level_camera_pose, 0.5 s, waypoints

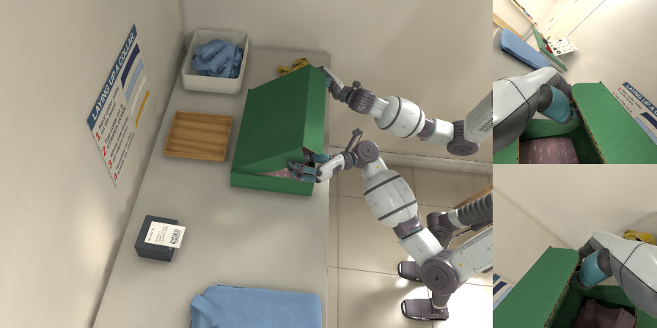R 210 1115 1243, -100 6 -7, -8 -8 99, 0, tips 22 49 152, 30 70 154, 6 68 154. L 157 1118 846, -95 8 30, 31 7 95, 0, tips 21 -47 153, 31 -68 155, 6 -66 154. Base. Camera 1290, 0 80 60, 100 0 0
R553779561400506493492492599000t500500500i500500500m500500500 L539779461405508530531507595000t500500500i500500500m500500500 B500500500

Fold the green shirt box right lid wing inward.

R556781561401507486486492599000t500498500i500502500m500501500 L544781460408508539540507591001t500502500i500497500m500497500 B501500500
